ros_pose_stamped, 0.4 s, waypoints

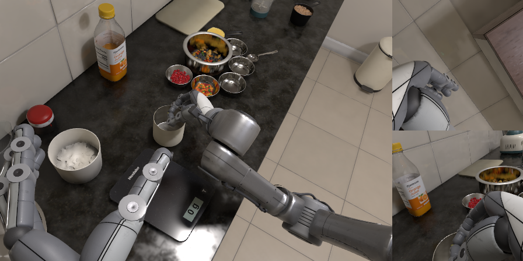R 646 -395 100, 65 23 -72, 34 -94 0, 0, tips 18 43 122, 20 59 123, 7 49 67, -11 47 60. L 545 -61 480, 43 -90 3, -90 -43 5, 104, tips 9 10 133, 25 -112 135, 7 -113 135, -11 -113 131. Camera 424 32 726, 18 -55 -81, -86 -49 14
right_pose: {position: {x: 0.6463, y: -0.3948, z: 0.1003}, orientation: {x: -0.914, y: -0.159, z: -0.369, w: 0.063}}
right_gripper: {position: 0.0000}
right_thumb: {thumb_x: 0.0184, thumb_y: 0.0432, thumb_z: 0.1223}
right_index: {index_x: 0.0198, index_y: 0.0588, index_z: 0.1231}
right_middle: {middle_x: 0.0074, middle_y: 0.0488, middle_z: 0.0674}
right_ring: {ring_x: -0.0109, ring_y: 0.0467, ring_z: 0.0600}
left_pose: {position: {x: 0.5446, y: -0.0612, z: 0.4805}, orientation: {x: 0.600, y: -0.355, z: 0.597, w: 0.397}}
left_gripper: {position: 0.1037}
left_thumb: {thumb_x: 0.0088, thumb_y: 0.0099, thumb_z: 0.1331}
left_index: {index_x: 0.0249, index_y: -0.1125, index_z: 0.1348}
left_middle: {middle_x: 0.0065, middle_y: -0.1125, middle_z: 0.1353}
left_ring: {ring_x: -0.0114, ring_y: -0.1132, ring_z: 0.1313}

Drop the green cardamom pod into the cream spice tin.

right_pose: {position: {x: 0.6518, y: -0.3960, z: 0.0959}, orientation: {x: -0.911, y: -0.151, z: -0.379, w: 0.062}}
right_thumb: {thumb_x: 0.0184, thumb_y: 0.0488, thumb_z: 0.1201}
right_index: {index_x: 0.0203, index_y: 0.0541, index_z: 0.1206}
right_middle: {middle_x: 0.0074, middle_y: 0.0489, middle_z: 0.0673}
right_ring: {ring_x: -0.0108, ring_y: 0.0463, ring_z: 0.0600}
left_pose: {position: {x: 0.5446, y: -0.0612, z: 0.4805}, orientation: {x: 0.599, y: -0.356, z: 0.597, w: 0.397}}
